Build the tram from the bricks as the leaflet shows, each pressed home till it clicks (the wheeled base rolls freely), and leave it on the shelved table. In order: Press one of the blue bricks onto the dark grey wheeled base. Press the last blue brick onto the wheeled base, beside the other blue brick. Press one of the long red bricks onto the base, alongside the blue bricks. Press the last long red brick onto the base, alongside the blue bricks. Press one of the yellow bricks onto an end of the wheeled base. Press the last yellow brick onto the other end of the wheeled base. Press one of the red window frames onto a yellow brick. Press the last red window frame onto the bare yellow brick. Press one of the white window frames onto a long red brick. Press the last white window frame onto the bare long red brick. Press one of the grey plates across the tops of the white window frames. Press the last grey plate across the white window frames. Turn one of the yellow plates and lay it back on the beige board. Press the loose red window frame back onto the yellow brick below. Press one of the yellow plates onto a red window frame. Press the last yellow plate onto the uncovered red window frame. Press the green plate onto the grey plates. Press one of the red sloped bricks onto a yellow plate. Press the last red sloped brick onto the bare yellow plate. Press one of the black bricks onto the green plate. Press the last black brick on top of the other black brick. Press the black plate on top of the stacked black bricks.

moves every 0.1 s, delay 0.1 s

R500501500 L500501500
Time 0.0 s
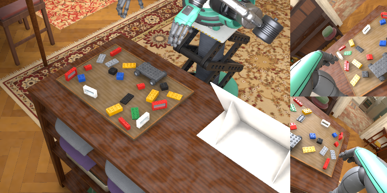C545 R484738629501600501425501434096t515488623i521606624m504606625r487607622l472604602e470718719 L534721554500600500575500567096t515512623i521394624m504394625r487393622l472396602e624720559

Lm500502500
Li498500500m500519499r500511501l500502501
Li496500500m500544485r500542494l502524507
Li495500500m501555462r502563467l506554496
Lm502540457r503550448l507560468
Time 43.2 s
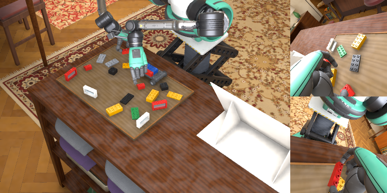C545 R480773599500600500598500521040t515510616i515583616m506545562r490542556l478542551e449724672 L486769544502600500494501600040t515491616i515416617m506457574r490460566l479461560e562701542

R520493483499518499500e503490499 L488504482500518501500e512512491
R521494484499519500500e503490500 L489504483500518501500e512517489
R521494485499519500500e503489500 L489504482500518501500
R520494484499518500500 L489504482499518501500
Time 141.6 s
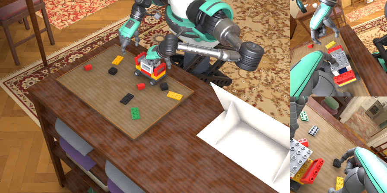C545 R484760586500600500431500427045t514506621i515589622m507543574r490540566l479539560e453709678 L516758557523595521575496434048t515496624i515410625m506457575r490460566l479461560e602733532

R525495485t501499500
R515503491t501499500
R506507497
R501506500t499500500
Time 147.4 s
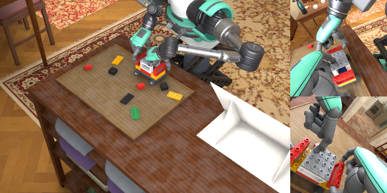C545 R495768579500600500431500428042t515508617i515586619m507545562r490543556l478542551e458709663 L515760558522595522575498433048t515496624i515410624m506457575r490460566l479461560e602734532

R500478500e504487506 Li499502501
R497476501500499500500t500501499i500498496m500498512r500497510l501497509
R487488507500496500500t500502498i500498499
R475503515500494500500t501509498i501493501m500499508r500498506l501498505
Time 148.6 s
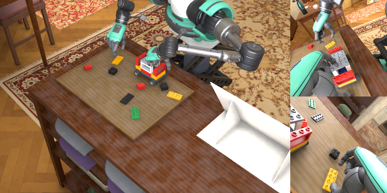C545 R466776598500600500453500412033t515514618i515580618m506543573r490540565l479539559e447721700 L515760558521595522575498433048t515496624i515411625m506457575r490460566l479461560e603734533

R497512500t500495499 Li499501500
Rt499493499
Rt499498499
Rt500499499
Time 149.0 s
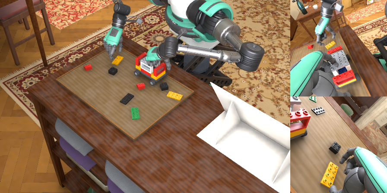C545 R464781600500600500455500411040t514509617i515584617m506543574r490540566l479539560e446725702 L515760558521595522575498433048t515496624i515410625m506457575r490460566l479461560e602734532

hold
hold
hold
R499509500
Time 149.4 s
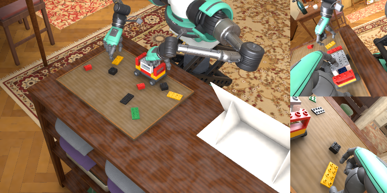C545 R464781599500600500455500411040t515509616i515585617m506543574r490540566l479539560e446724702 L515760558522595522575498433048t515496624i515410625m506457575r490460566l479461560e602734532

R499516499
R499516499
R500513500
R500509500
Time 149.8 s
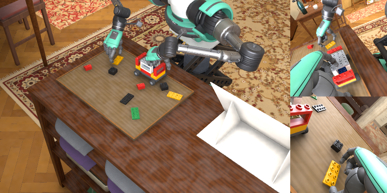C545 R464785599500600500455500411040t515509616i515585617m506543574r490540566l479539560e446727702 L515760558522595522575498433048t515496624i515410625m506457575r490460566l479461560e602734532

R500506499t500502497i500497496
R499505499t501505493i500500499
Rt501505493
R500503500t500501502i500497500
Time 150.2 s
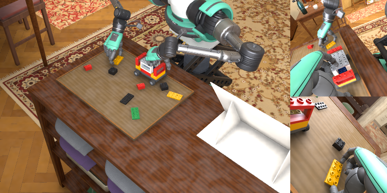C545 R464788599500600500455500411038t515511613i515584615m506543574r490540566l479539560e446728701 L515760558521595522575498433048t515496624i515410625m506457575r490460566l479461560e602734532

Rt500502505i501491499m500500498r500500498l500500498
R500503499m500500497r500500497l501500497
R500504500t500504500i501493498m500500497
Rm500500497r500500497l501501498
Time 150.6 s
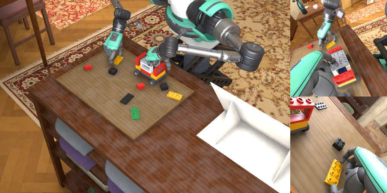C545 R464788599500600499455499411036t515512614i515582615m506543572r490540564l479539558e446728701 L515760558521595522575498433048t515496624i515410625m506457575r490460566l479461560e602734532

Rt500504498m500500497r500501498l500501498
Li500502500
hold
hold
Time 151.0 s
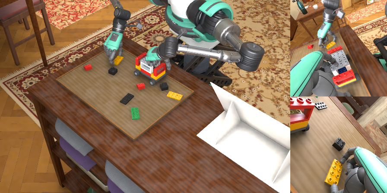C545 R464788599500600499455499411035t515513613i515582614m506543569r490541562l479540555e446728701 L515760558521595522575498433048t515496624i515410625m506457575r490460566l479461560e602734532

R500504500
Li499501501
R500503500
R500501500
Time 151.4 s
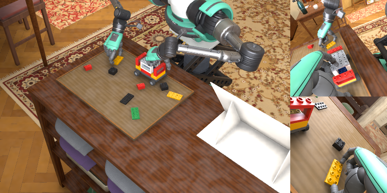C545 R464788599500600499455499411035t515512612i515581614m506543569r490541561l479540555e446728701 L515760558521595522575498434048t515496624i515410625m506457575r490460566l479461560e602734532

R500496500
R501485499 Li499503500
R506475496500502500500t500505500i500495499m500501499r499501498l500500499e503483496 Li499504500
R517468490500505500500t500506500i500494499m500501498e504476484
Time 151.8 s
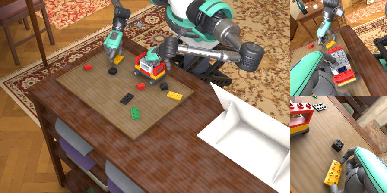C545 R464783599500600500454500411035t515512613i516581614m506543569r490541561l479540555e446725701 L515760558521595522575498433048t515496624i515409625m506457575r490460566l479461560e602734532

R527466483500507500500t501507499i501493498m500501498r500501498l500501498 Li498503500
R534468479500508500500t501508499i501492498m500500498r500501498
R536469477500509500500t501509499m500500498r500501498l500501498
R537472476500510500500i501491498m500500497r500501498e517473455
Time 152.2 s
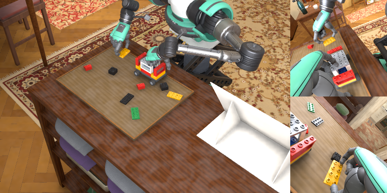C545 R476768592500600499445499417035t515512613i515581613m506544566r490542559l478541553e449714686 L515760558522595522575498433048t515496624i515411625m506457575r490460566l479461560e602734532

R538476477499510500500t500510498r500501498l500501498e521473457
R537485478499510501500
R530494481499508501500
R517505489500505500500
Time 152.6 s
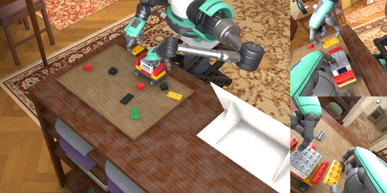C545 R490759583499600498434498425035t515512613i515581613m506544564r490543557l478542551e456707671 L515760558522595522575498433048t515496624i515411625m506457575r490460566l479461560e602733532

R505508495 Li499501500
hold
hold
hold
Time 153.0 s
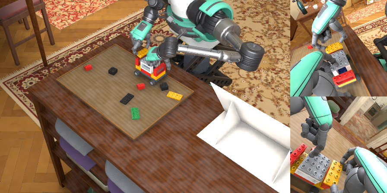C545 R495760580498600498431498428035t515513613i515581613m506544563r490543556l478542551e459706665 L515760558522595522575498433048t515496624i515411625m506457575r490460566l479461560e602733532

hold
hold
hold
R499503499
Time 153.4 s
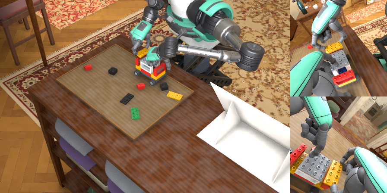C545 R495760580498600498431498428035t515513613i515581613m506544563r490543556l478542551e459706665 L515760558521595522575498433048t515496624i515410625m506457575r490460566l479461560e602733532

hold
hold
hold
R498503500497500495500
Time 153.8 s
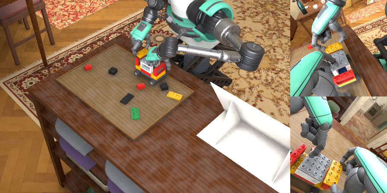C545 R495761580498600498431498428035t515513613i515581613m506544563r490543556l478542551e459706665 L515760558521595522575498433048t515496624i515410625m506457575r490460566l479461560e602733532

R496504500494499490500
R495505500493499488500
R496505500494499489500
R498506499496499493500
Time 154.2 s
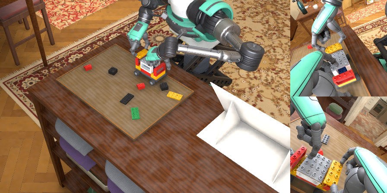C545 R494762579512599490431501427035t515513613i515581613m506544563r490543556l478542551e454711670 L515760558522595522575498433048t515496624i515410625m506457575r490460566l479461560e603733532

R500507498
hold
R501504499
R500504499e502494501
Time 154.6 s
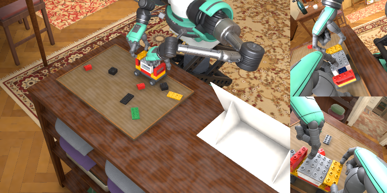C545 R494763579516598488432502427035t515513613i515581613m506544563r490543556l478542551e452714673 L515760558521595522575498433048t515496624i515410625m506457575r490460566l479461560e603733533

R500505499e502495500
Re500498501
hold
R499503500
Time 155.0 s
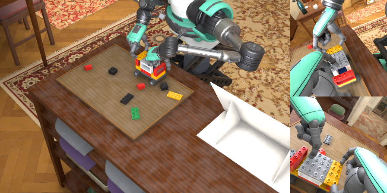C545 R494764579516598487432502427035t515512613i515581613m506544563r490543556l478542551e452713673 L515760558522595522575498433048t515496624i515411625m506457575r490460566l479461560e602734532

Li499501501
hold
hold
hold
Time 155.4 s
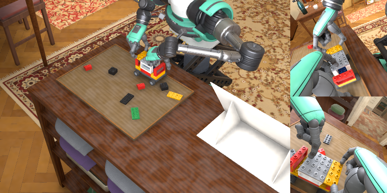C545 R494764579516598487432502427035t515512613i515581613m506544563r490543556l478542551e452713673 L515760558521595522575498433048t515496624i515410625m506457575r490460566l479461560e603733533

Rt500513498i501488497m500501500 Li500501500
R500504499t501521496i502480494l501499501
R500507499t502526494i503476492l501500500
R499510499 Li499501499
R499511500t503526493
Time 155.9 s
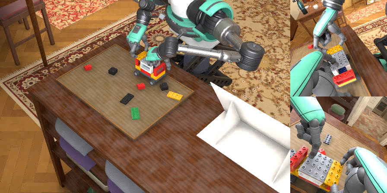C545 R494765579516598487432502427034t515513613i515578612m506545563r490543556l479542551e452713673 L515760558521595522575498434048t515496624i515410625m506457575r490460566l479461560e603733533

R499511500m500500499
R499512500
R499512499
Li500502501
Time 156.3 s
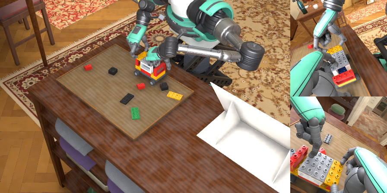C545 R494765579516598487432502427035t515512612i515578611m506545563r490543556l479542551e452714673 L515760558521595521575498434048t515496624i515410624m506457575r490460566l479461560e603733533

hold
R500508500
R500505500
R500504500
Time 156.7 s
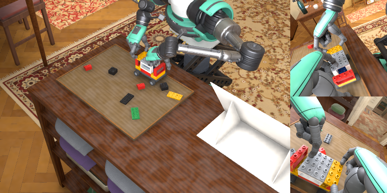C545 R494765579517598488432502427035t515512611i515578611m506545563r490543556l479542551e452714672 L515760558521595521575498434048t515496624i515410625m506457575r490460566l479461560e603733533

hold
hold
R500503499t502521496i503482495 L501500500
R500501499t500508499i501493499 L501494500
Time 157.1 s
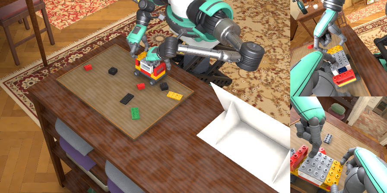C545 R494765579516598488432502427035t515512612i515578612m506545563r490543556l479542551e452714672 L515760558522595522575498434048t515496624i515410625m506457575r490460566l479461560e603733533

Rt500500501i500500501 L500490499
R500500500t500500501 L502489497498499500500t500499499i500502496
R500498501t500499502i500501502 L509494490496496502500t500495493i500504492
R500496501t499499502i500501503 L516500483493494505500t500495495i500502497
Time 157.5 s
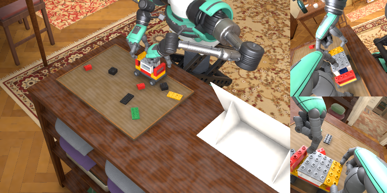C545 R494765579516598488432502427036t515511613i515579613m506545563r490543556l479542551e452714672 L516756556522596519576496435045t515495623i515414623m506457575r490460566l479461560e602733532

R501491500t500497504i500502505 L521507477491492507500t500495500i501503501m500500499r500500499l500500499
R499487500t500501499i500501497m500498512r500497510l500497509 L523514475491491507500t499500498i500500498m500499500r500501500l500501500
R492487501501501501500t501506492i501495492 L523524475491492507500t500498498i500502499r500500499
R482491502502503501500t501511491i501493492 L521531476492492507500t500494497i500505499m500500498r500500498l500500499
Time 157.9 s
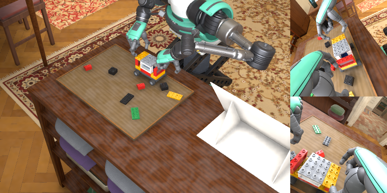C545 R493760579516598488432502427036t515510615i515580614m507543569r490541562l479540556e453712673 L525759546510599509583497445039t515490619i515417619m506456574r490460566l479461559e615736538

R469499503502504502500t500506498i500497500m500501501r500500501l500500501 L518537480493493506500t501490498i501509499m500500497r500500497l501500497e529513521
R459508504502506502500t500499499i500502499m500501500r500500501e495502515 L514538484494494505500m500500497r500500497e523513519
R453514504503507503500t500501498i500499498r499500500 L507534491t500496499i500503499m500500497r500500497l501499497
R453514504503507503500t500500497i500499497r500500501 L502527497499499501500t499509499i499491499m500500503r500500502l500500502
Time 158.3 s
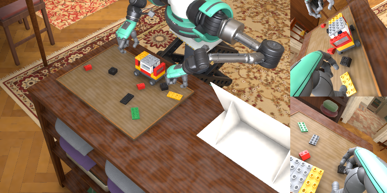C545 R479760581513599490426503432028t516517609i516576609m507544574r490540566l478539559e451713678 L531775537500600501589500454026t516481617i516425618m506456571r490460563l479461557e628742547

R453516504503507503500t501502498i501498499l501500500 L501516500r500500502l500500502
R453517505503507503500t501504499i501497499r500500499 L501506500t498508500
R453517505503507503500t501510498i501491497m500500498r500500497l500500498e497505508 Lr500500502l500500502
R453518504503507504500t500501500i500499500m500499500r500500499l500500501e498504505 Lt499501500
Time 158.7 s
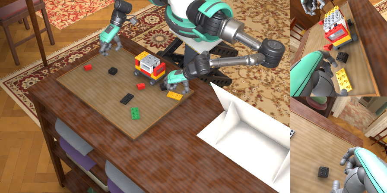C545 R455768583507600495419503441020t517522606i517571606m506544573r490540565l479539559e448717683 L531780537500600500589500454040t514491617i515416617m506456574r490460565l479461559e630743549

R454518504503507504500i499503502r500500501l500500501e498505503 Ll500500501
R455519504503506503500e498506502 Lt501500500
R457518504502506503500m500500501
R462518504502506503500
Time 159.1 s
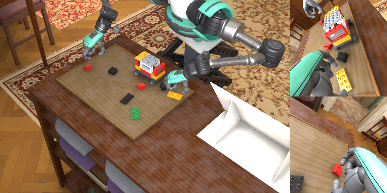C545 R437775585503600499414502448023t516521606i516573608m507543574r490540566l479539560e448720684 L531780537500600500589500454040t514491616i515415617m506456574r490460566l479461560e630743549

R476518503501504503500
R490514501
R497508500
hold
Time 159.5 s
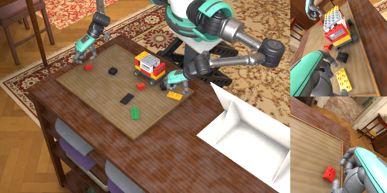C545 R428781586500600500412500452023t517520606i516574608m506543574r490540566l479539560e447723684 L531780537500600500589500454040t514491617i515415617m506456574r490460566l479461560e630742549

hold
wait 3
R501500501
hold
hold
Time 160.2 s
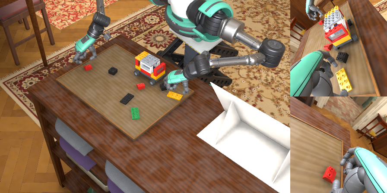C545 R429781586500600500412500452023t517520606i516574608m506543574r490540566l479539560e447723684 L531780537500600500589500454040t514491617i515415617m506456574r490460566l479461560e630742549

hold
L507503495
R501501500 L514505490
L518506487
L516506488
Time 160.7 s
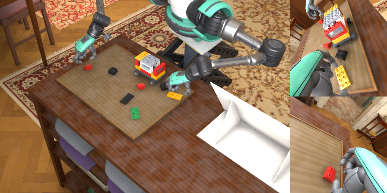C545 R429781586500600500412500452023t517520606i516574608m506543574r490540566l479539560e447723684 L535781534500600500589500454040t514491617i515415617m506456574r490460566l479461560e633743551

L510509493
L504512498499500500500
L500510500e501504501
L499506500
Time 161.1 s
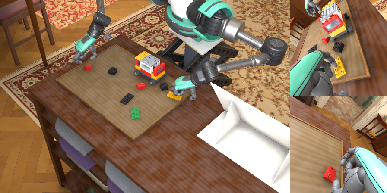C545 R429781586500600500412500452023t517520606i516574608m506543574r490540566l479539560e447723684 L539784531500600500589500454040t514491617i515415617m506456574r490460566l479461560e634743553

L495503499
L491503498
L488503498
L488503497i500498501
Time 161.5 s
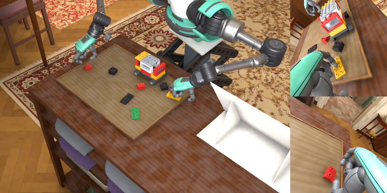C545 R429781586500600500412500452023t517520606i516574608m506543574r490540566l479539560e447724684 L536785531499600500589501454039t514491617i515417617m506456574r490460566l479461560e632743550

L489503497
L489502498i500497501
L493496499i499497501
L496490500
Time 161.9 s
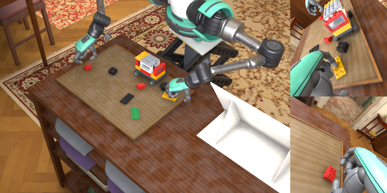C545 R429781586500600500412500452023t517520606i516574608m506543574r490540566l479539560e447724684 L532785530499600500589501454040t514491616i515416617m506456574r490460566l479461560e629743548

L492490505
L486494511i500501500
L482497513
L483498512
